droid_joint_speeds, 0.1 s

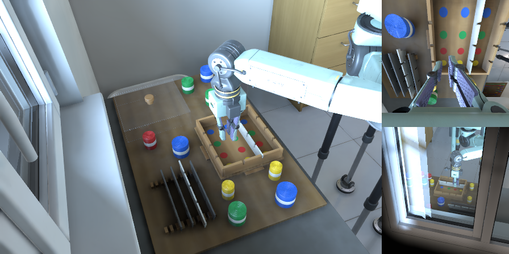R joints -56 107 83 113 71 89 34, 664 -22 128, -1 0 -100, -100 4 1, 14. Torso joints 618. Base. Camera 950 540 781, -22 -68 -70, -93 37 -7

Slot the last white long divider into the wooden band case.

[0.22, -0.09, 0.17, -0.80, 0.13, 0.10, 0.59, 0.88, 0.000, 0.000, 0.000, 0.00]
